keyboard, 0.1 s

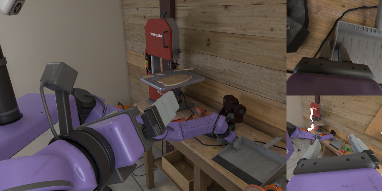R -15 155 326, 42 7 90, 84 -41 -36, 94. L 398 692 1013, 52 80 31, 51 0 -86, 28. Camera 714, -3 37 93, 100 7 0

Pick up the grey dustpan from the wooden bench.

-
